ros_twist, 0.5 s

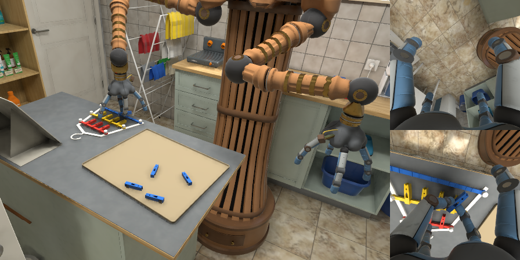R 367 -578 61, 0 0 -100, 68 73 0, 8, tips 0 -15 178, 115 0 177, 1 13 178, -116 0 177. L 580 377 150, 0 0 -100, 0 -100 0, 195, tips 0 110 179, 110 0 179, 0 -110 179, -110 0 179. Base. Camera 1440 141 704, -83 -25 -50, -32 94 6

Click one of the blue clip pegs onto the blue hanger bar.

right_twist: {linear: {x: -0.136, y: -0.220, z: 0.001}, angular: {x: 0.02, y: 0.00, z: 0.76}}
right_gripper: {position: 0.000}
right_thumb: {thumb_x: 0.000, thumb_y: 0.000, thumb_z: 0.000}
right_index: {index_x: 0.000, index_y: 0.000, index_z: 0.000}
right_middle: {middle_x: 0.000, middle_y: 0.000, middle_z: 0.000}
right_ring: {ring_x: 0.000, ring_y: 0.000, ring_z: 0.000}
left_twist: {linear: {x: 0.000, y: 0.000, z: 0.000}, angular: {x: 0.00, y: 0.00, z: 0.00}}
left_gripper: {position: 0.195}
left_thumb: {thumb_x: 0.000, thumb_y: 0.000, thumb_z: 0.000}
left_index: {index_x: 0.000, index_y: 0.000, index_z: 0.000}
left_middle: {middle_x: 0.000, middle_y: 0.000, middle_z: 0.000}
left_ring: {ring_x: 0.000, ring_y: 0.000, ring_z: 0.000}
cmd_vel: {linear: {x: 0.000, y: 0.000}, angular: {z: 0.000}}
